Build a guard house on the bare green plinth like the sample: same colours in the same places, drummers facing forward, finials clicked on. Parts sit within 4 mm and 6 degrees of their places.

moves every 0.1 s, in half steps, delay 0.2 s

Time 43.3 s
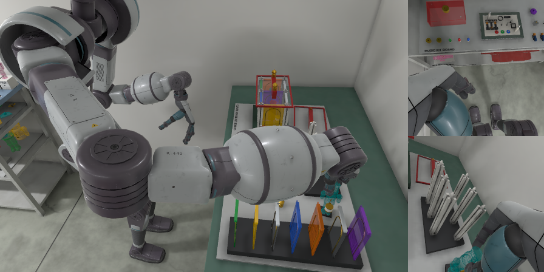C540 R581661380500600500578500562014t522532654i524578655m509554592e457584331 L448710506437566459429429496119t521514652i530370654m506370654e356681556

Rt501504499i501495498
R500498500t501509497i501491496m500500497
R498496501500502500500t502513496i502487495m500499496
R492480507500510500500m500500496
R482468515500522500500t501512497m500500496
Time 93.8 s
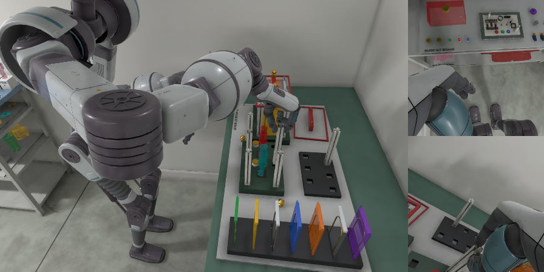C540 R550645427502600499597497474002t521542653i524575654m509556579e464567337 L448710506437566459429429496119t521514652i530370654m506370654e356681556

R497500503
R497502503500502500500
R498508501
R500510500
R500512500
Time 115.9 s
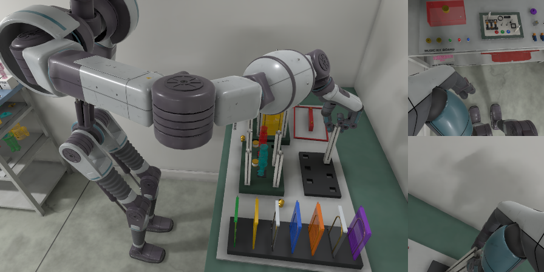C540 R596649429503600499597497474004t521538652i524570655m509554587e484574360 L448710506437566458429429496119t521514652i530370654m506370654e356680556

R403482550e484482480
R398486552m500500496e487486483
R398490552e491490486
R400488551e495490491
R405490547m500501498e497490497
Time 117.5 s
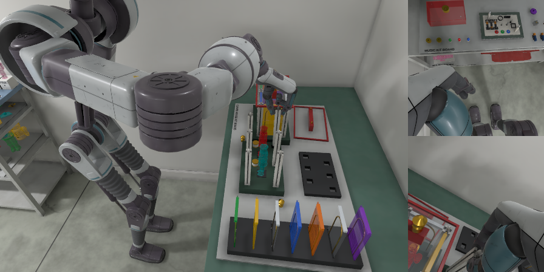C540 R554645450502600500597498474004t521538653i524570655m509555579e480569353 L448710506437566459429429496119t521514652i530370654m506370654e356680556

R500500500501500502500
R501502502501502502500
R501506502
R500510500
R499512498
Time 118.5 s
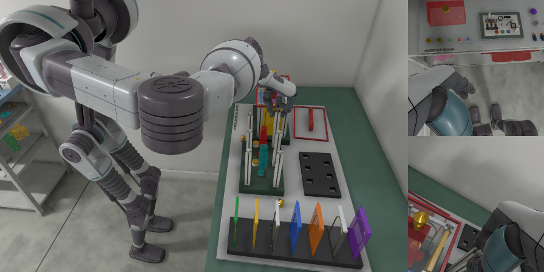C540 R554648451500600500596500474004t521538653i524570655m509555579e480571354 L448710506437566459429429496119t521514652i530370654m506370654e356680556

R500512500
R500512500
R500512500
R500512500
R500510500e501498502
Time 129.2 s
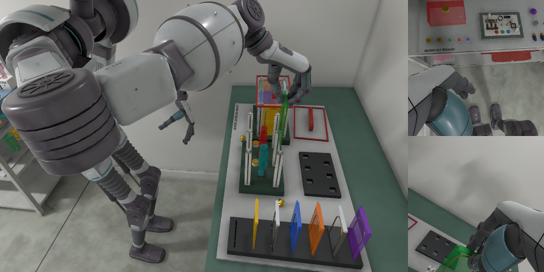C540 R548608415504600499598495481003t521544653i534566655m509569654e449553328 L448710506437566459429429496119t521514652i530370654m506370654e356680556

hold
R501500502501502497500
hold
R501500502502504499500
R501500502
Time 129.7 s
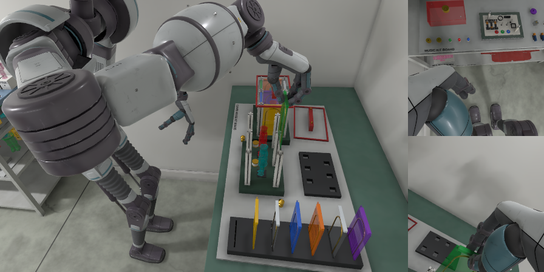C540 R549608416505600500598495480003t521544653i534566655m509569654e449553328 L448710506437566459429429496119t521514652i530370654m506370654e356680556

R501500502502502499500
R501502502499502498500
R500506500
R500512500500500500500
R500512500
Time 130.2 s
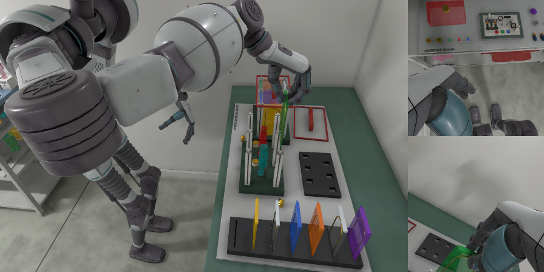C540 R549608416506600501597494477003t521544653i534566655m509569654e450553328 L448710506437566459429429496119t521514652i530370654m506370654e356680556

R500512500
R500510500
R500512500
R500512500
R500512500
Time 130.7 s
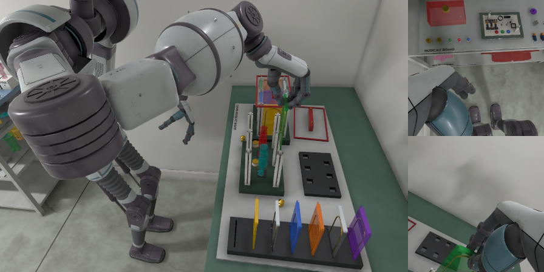C540 R549611416506600501597494477003t521544653i534566655m509569654e450555328 L448710506437566459429429496119t521514652i530370654m506370654e356680556

R500512500
R500512500
R500510500
R500506500
hold
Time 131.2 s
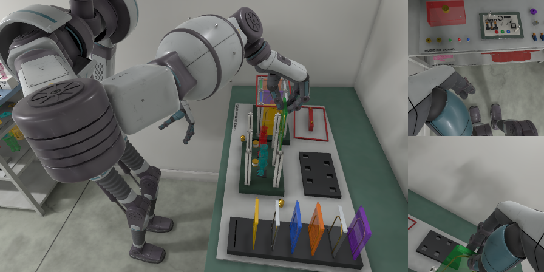C540 R549615416506600501597494477003t521544653i534566655m509569654e450557328 L448710506437566459429429496119t521514652i530370654m506370654e356680556

hold
hold
R500522500t503517495e499502498
R502548499
R502566499
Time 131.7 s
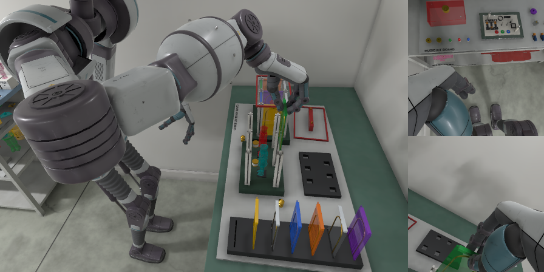C540 R549616416506600501597494477003t521544653i534566655m509569654e450557328 L448710506437566459429429496119t521514652i530370654m506370654e356680556

R500570500
R500572500e504530499
R500574500e507528502
R500574500e507532502
R500572500e504534500
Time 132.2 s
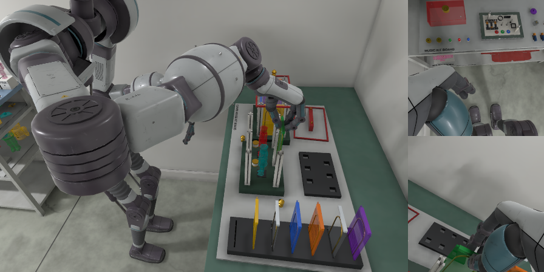C540 R549633416506600501597494477003t522545653i534567655m509569654e452564328 L448710505437566459429429496119t521514652i530370654m506370654e356680556

R500560500e506528504
R500546500e503522503
R498532501e503516501
R500518500
R498510501i497490495m499493496
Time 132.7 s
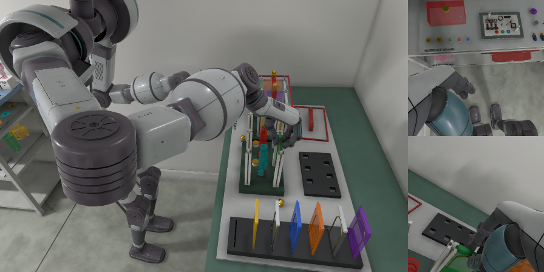C540 R549649416506600501597494477003t522545653i534567655m509569654e454571329 L448710506437566459429429496119t521514652i530370654m506370654e356680556

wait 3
Rt503513496i499492498m500495498
R500502500t501504499i500497499m500498499
Rt500499500i500500499m500501500
Ri499501500
Rt500499500i499501500m500501500
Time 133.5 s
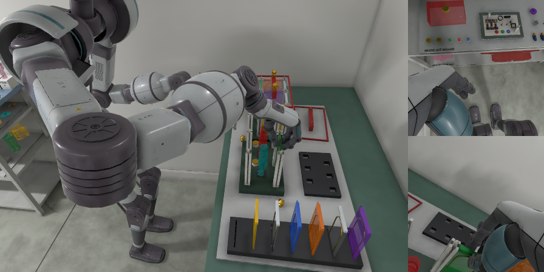C540 R549650416506600501597494477003t521544653i534567655m509569654e454572329 L448710506437566459429429496119t521514652i530370654m506370654e356680556

R500494500i500501500m500501500
R500476500t500497500i500503500m500503500
R499460496t500494500i500509500m500507500
R492456484t501491500i500512500m500510500
R482464464t501490500i500513500m500511501e460480475
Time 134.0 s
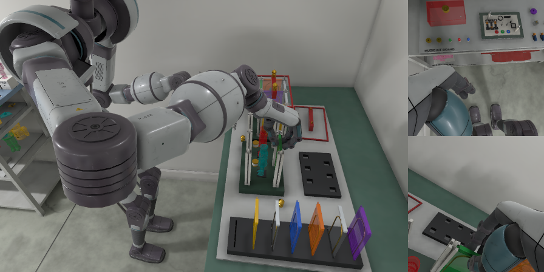C540 R549649416506600501597494477008t521542654i533569655m508572654e453572329 L448710506437566459429429496119t521514652i530370654m506370654e356680556

R470482434t500491500i500511500m500510501e436486462
R459502411500498500500t500495500e414498454
R452512398501498502500e400508451
R452510396499498503500e394508453
R453510400e394508459
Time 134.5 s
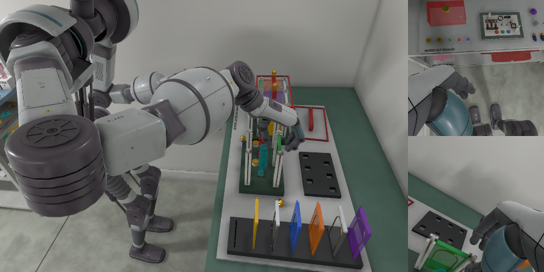C540 R543642404506600501597494478037t521529653i533586655m509586655e440568321 L448710506437565458429429496119t521514652i530370654m506370654e356680556

R454512402e395508465
R453512400500498500500e396510474
R452512398498498501500e392510475
R452512398e399508483
R455514406501498502500
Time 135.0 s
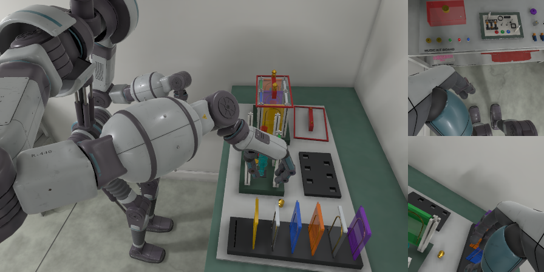C540 R530645377506600500598494479038t521528654i533587655m508587655e412571311 L448710506437566458429429496119t521514652i530370654m506370654e356680556

R468518429
R480526454
R492520479498500501500
hold
hold
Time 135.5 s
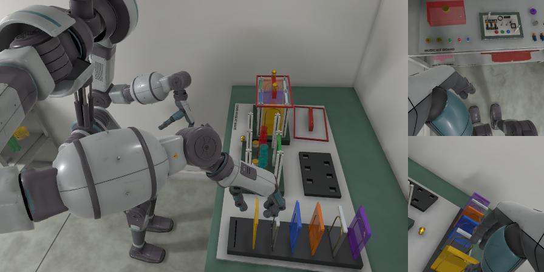C540 R520650356505600500598495481038t521528654i533587655m508587655e391573308 L448710505437566458429429496119t521514652i530370654m506370654e356680556

hold
R498500501
hold
R501502502t500504500i500498500m501497500
R505506509501500502500t500507500i500495500m501494500
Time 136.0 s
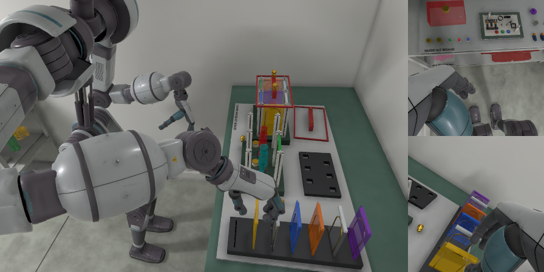C540 R520650355505600499598495481038t521528654i533587655m508587655e391573308 L448710506437566459429429496119t521514652i530370654m506370654e356680556

R510512515501500504500m500494500
R511518517501500504500t500505500i500495500m500494500
R510520515501500504500t500505500i500495500m500494500
R507524512t500505500i500495500m500494500
R504524509t500505500i500494500m500494500
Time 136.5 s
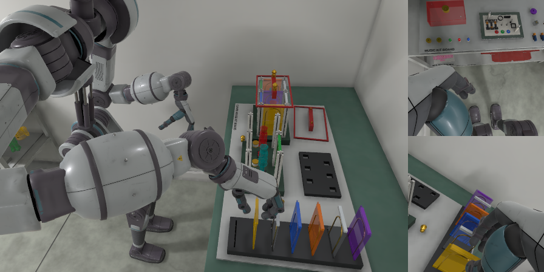C540 R522653358503600500598497481025t521535654i533582655m509581655e395573308 L448710506437566459429429496119t521514652i530370654m506370654e356680556

R500516504t500505500i500494500m500494500
R501504502t500505500i500494500m500494500
Rt500505500i500494500m500493499
Rt500505500i500494500m500493499
Rt500500499i500494500m500499499
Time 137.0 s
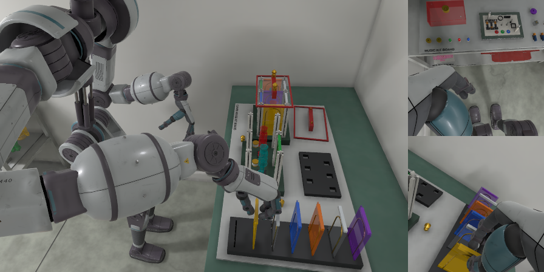C540 R523657359502600501598498481009t522543654i533573655m509571655e398574308 L448710506437566459429429496119t521514652i530370654m506370654e356680556

R500500500t500505498i500498499m499497498
R500496500t501512496i499497498m499494497
R500478500t501518494i499495497m499492496
R500458500t502519494i499493497m499491496
R500442500
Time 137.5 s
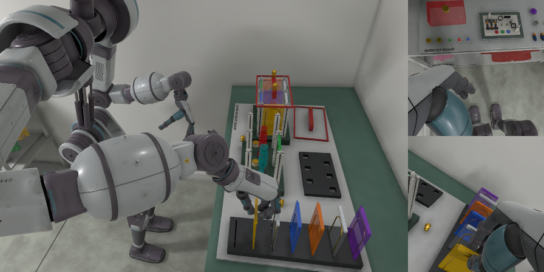C540 R523657360502600501598498481004t521544653i533568655m509569655e398574308 L448710506437566459429429496119t521514652i530370654m506370654e356680556

R500432500500498500500m499490496
R500420500499486503500
R501408502498472501500e480478499
R502402510500466500500
R504404522502464499500
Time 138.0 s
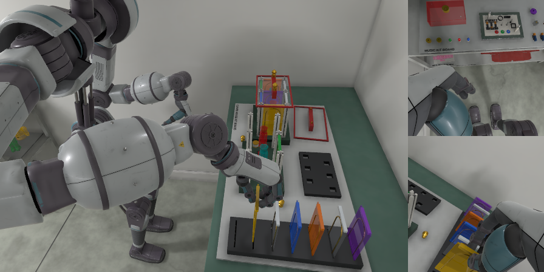C540 R523641360502600500599498485002t522545653i534568654m509568655e395572308 L448710506437566458429429496119t521514652i530370654m506370654e356680556

R509418539501462502500
R513426557500462500500
R518444575502462499500
R520460586502462499500e557474508
R521474593502462499500
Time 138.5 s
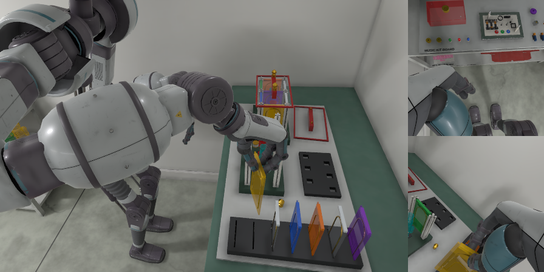C540 R524618368502600501598497518002t522545653i534568654m509568655e396567308 L448710505437566459429429496119t521514652i530370654m506370654e356680556

R519482595500462500500
R519488595502464499500
R520490597502464499500
R519490595503462501500e578480524
R519488595503462501500
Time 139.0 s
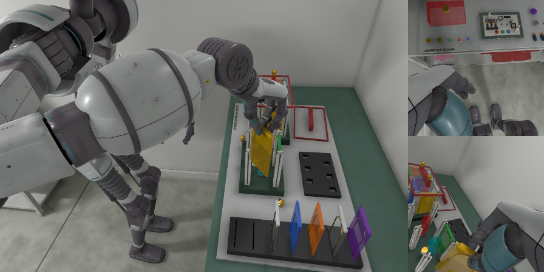C540 R529611392503600502586497550002t522545653i534568654m509568655e413562311 L448710506437566459429429496119t521514652i530370654m506370654e356680556

R519488595502464499500
R519490595502464499500
R519488595502462499500e583490539
R519490595502462499500e583490543
R519490595502464499500e585494549
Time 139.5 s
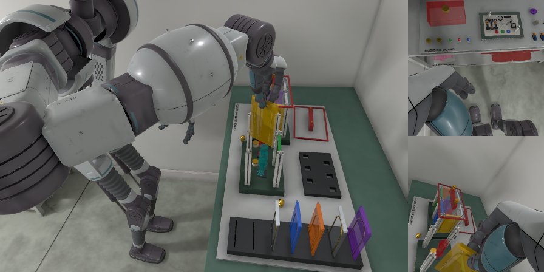C540 R534608417502600503565496576002t522545653i534568654m509568655e434558319 L448710506437566459429429496119t521514652i530370654m506370654e356680556

R521488595502464499500e584500551
R521490593502464499500e587506559
R519490589502464499500e581504561
R513508568503470501500
R508524544501480502500
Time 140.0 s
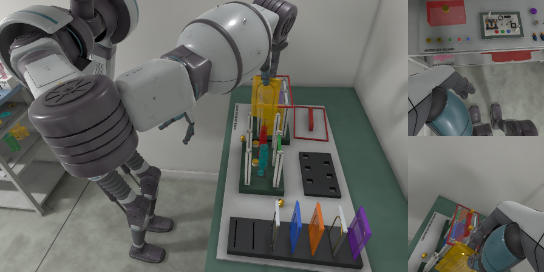C540 R540605443501600505535495594002t522545653i534569654m509568655e456557332 L448710506437566459429429496119t521514652i530370654m506370654e356680556

R503520518500490500500
hold
hold
hold
R500502500
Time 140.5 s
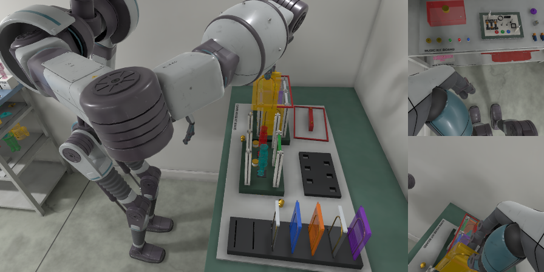C540 R542608453500600505519495598002t522545653i534569654m509568655e466560340 L448710506437566459429429496119t521514652i530370654m506370654e356680556

hold
hold
hold
hold
R501500502500496500500t501517495i498492497
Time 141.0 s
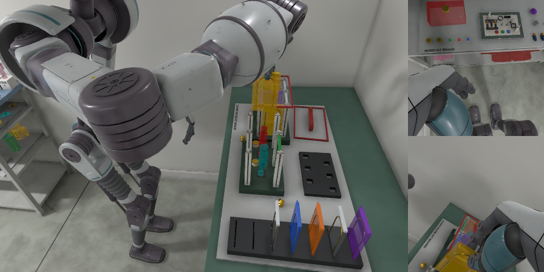C540 R542608453500600505519495598002t522545653i534569654m509568655e466560340 L448710506437566459429429496119t521514652i530370654m506370654e356680556

R503500503500494500500
R503500503500494500500
R503500501499496498500
R503500501499496498500
R503502501500496500500
R501508502
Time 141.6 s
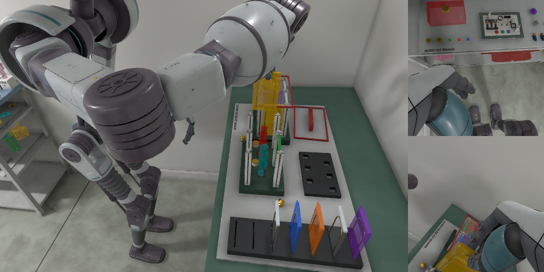C540 R542608453500600505515495599002t522545654i533569654m509568655e467561341 L448710506437566459429429496119t521514652i530370654m506370654e356680556

R501512502
R500512500
R500510500
R500510500
R500512500
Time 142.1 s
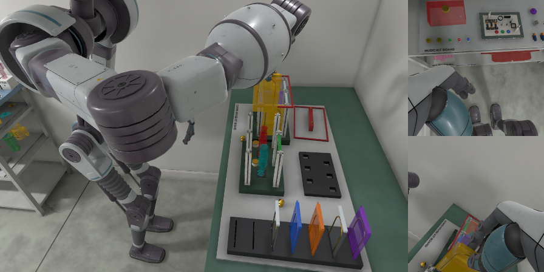C540 R543610454500600505514495599002t522545654i533569654m509568655e468562341 L448710506437566459429429496119t521514652i530370654m506370654e356680556

R500512500e500498500
R500512500
R500510500
R499514498
R501516497
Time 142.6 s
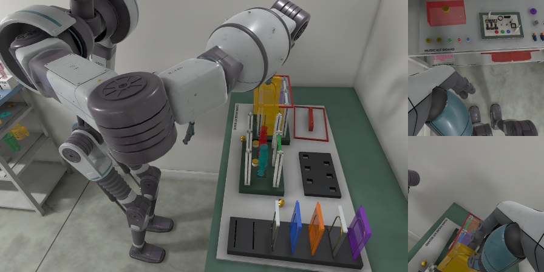C540 R543613454500600505514495599002t522545654i533569654m509568655e468563341 L448710506437566459429429496119t521514652i530370654m506370654e356680556

R502500499
hold
hold
Rt500517494
hold
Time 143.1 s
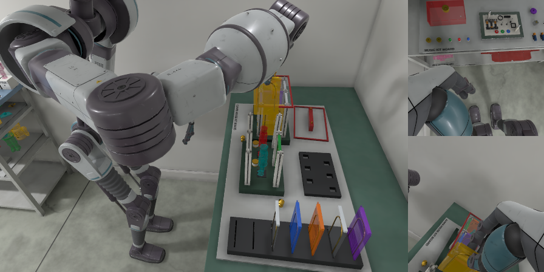C540 R542613454500600505514495599002t522545654i533569654m509568655e468563341 L448710506437566459429429496119t521514652i530370654m506370654e356680556

hold
R502486499
R502472499
R500476500
hold
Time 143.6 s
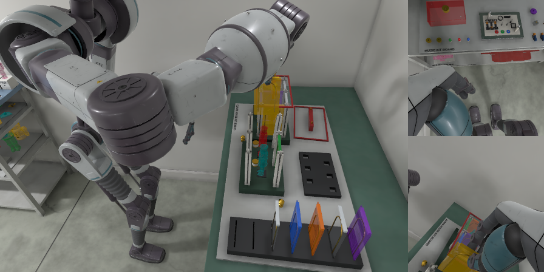C540 R542612454500600505514495599002t522545653i533569654m509568655e468563341 L448710506437566459429429496119t521514652i530370654m506370654e356680556

R500500500
hold
hold
hold
hold
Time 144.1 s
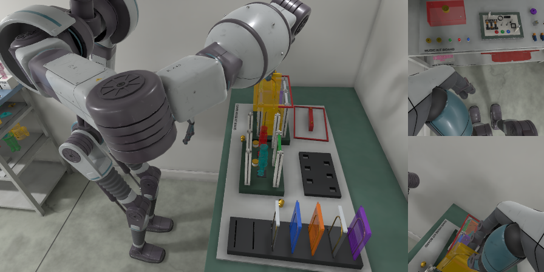C540 R543609454500600505514495599002t522545653i533569654m509568655e468562341 L448710506437566459429429496119t521514652i530370654m506370654e356680556

R498500501498498501500
hold
R500500500498498501500
R500502500498498501500
R498506501
R498510501
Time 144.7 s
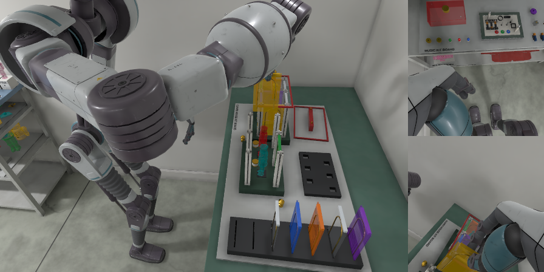C540 R542609454500600504513496599002t522545653i533569654m509568655e468562341 L448710506437566459429429496119t521514652i530370654m506370654e356680556

R500510500
R500512500
R500512500
R500512500e500498500
R500512500
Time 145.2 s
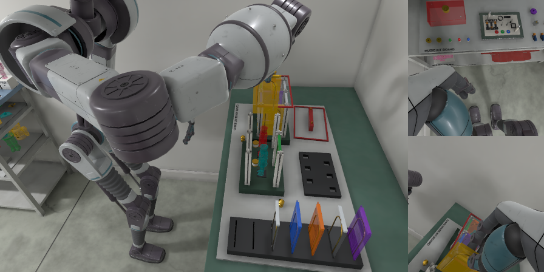C540 R542611454500600504512496599002t522545653i533569654m509568655e469563342 L448710506437566459429429496119t521514652i530370654m506370654e356680556

R500512500
R500512500
R500510500
R500510500
hold
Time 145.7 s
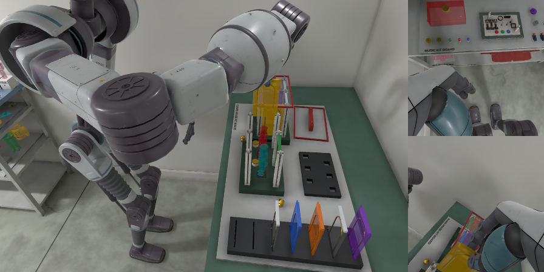C540 R542615454499600504512496599002t522545653i533569654m509568655e469563342 L448710506437566459429429496119t521514652i530370654m506370654e356680556

hold
Rt499517494m499491495
hold
R500508500
R500530500
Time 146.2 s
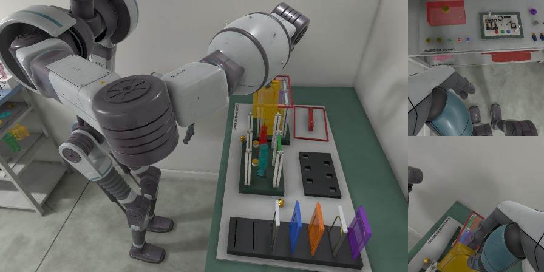C540 R542616454500600504512496599002t521545653i533569654m509568655e469564341 L448710506437566459429429496119t521514652i530370654m506370654e356680556

R500552500
R500566500e502526499
R502572499e500526500
R500572500e501530502
R500572500e501532502
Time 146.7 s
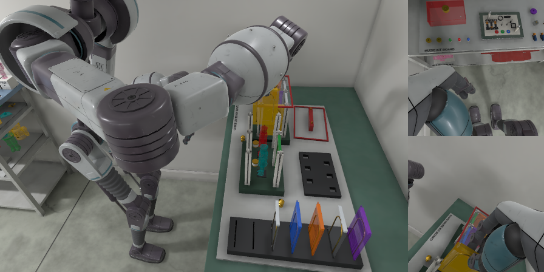C540 R542625454499600504512496599002t521545653i533569654m508568655e469569341 L448710506437566459429429496119t521514652i530370654m506370654e356680556

R499576498e503534501
R500570500e503532501
R500556500
R500540500
R500526500
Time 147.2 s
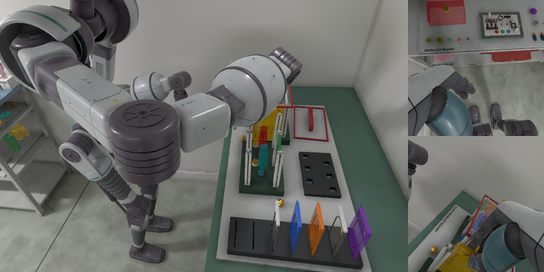C540 R542645454499600504512496599002t521545653i533569654m508568655e469577342 L448710506437566459429429496119t521514652i530370654m506370654e356681556

R498516501
hold
hold
hold
R502500499
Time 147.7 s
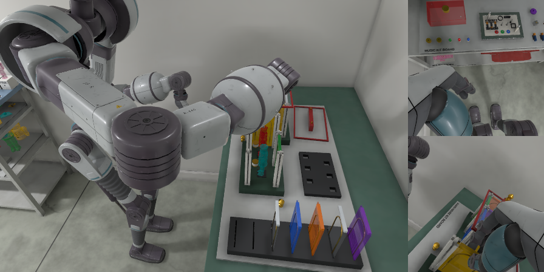C540 R542651454500600504512496599002t521545653i533568654m508568655e469580342 L448710506437566459429429496119t521514652i530370654m506370654e356680556

hold
hold
hold
R500500500
hold
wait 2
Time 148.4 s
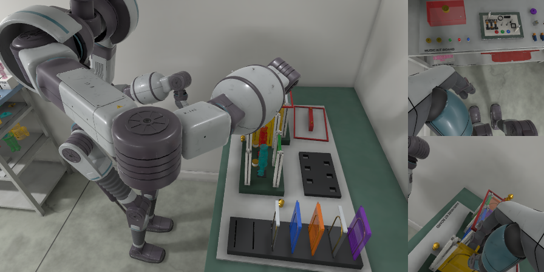C540 R542650454499600504512496599002t521545653i533568654m508568655e470580342 L448710506437566459429429496119t521514652i530370654m506370654e356681556

hold
R500502500t500509497i499495498m500495497
R499506498t500501500i500499500m500499500
Rt500499500i500501500m500501500
hold
R502506499i500501500m500501500
Rt500500499i500502500m500501500
Rt500496500i500505500m500505500
Rt500494500i500506500m500509500
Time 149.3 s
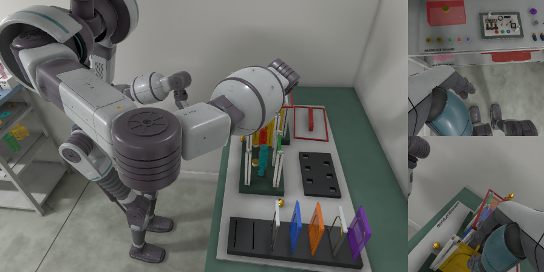C540 R542651453499600504512496599006t521543654i534570654m509569655e469581342 L448710506437566459429429496119t521514652i530370654m506370654e356681556

Rt500496500i500504500m500510500
Rt501500500m500511501
R500500504m501511502
R500500504t500501500m501511503
R500498504
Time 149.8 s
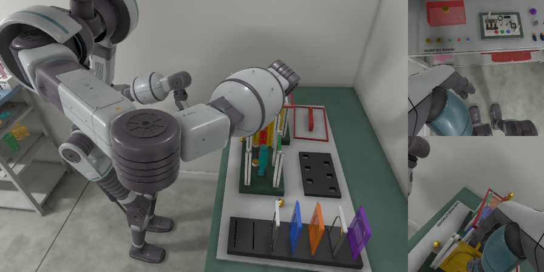C540 R542651453500600504512496599015t521538653i533576654m508572652e469581342 L448710505437566459429429496119t521514652i530370654m506370654e356681556

R500496506m501510503
R498490507m501510503
R498482507
R500472506m501509503
R500462506m500506503
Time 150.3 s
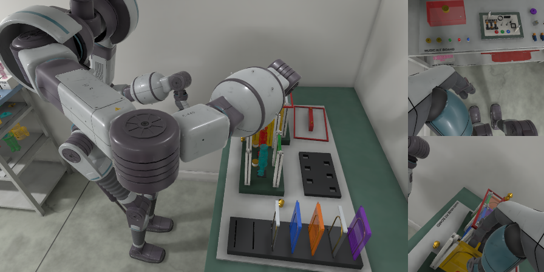C540 R542650452500600504512496599016t521540653i533576654m509576653e469581341 L448710505437566459429429496119t521514652i530370654m506370654e356681556

R500466504m500500501
R500482500m499494499
Rm500493498
hold
Rm500497499
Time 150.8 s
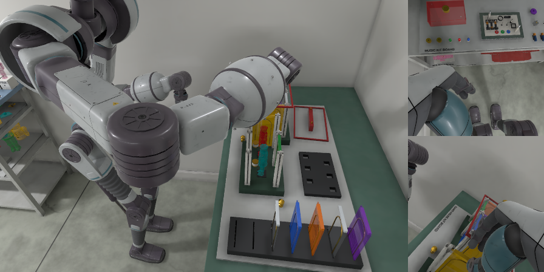C540 R542643453500600504512496599019t521540653i533576654m509582656e469578341 L448710506437566458429429496119t521514652i530370654m506370654e356681556

R499494492500504500500t500497500i500504500m500502499e493488494
R497484475500514500500t500493500i500508500m500506500e479480478
R495482453500526500500t500490500i500510500m500510500e460478462
R491496431500534500500e442484449
R494500417502538499500i500504500e430484446
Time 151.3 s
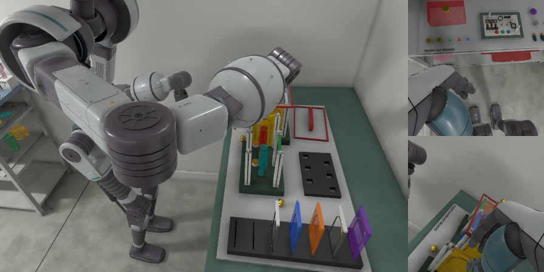C540 R542641451500600504516496599022t521537653i533580654m509580654e467575339 L448710506437566458429429496119t521514652i530370654m506370654e356681556

R492506413502538499500e426488447
R492508413500538500500e428490453
R491508416500540500500e430492456
R493506415500540500500e432490462
R491508416500538500500
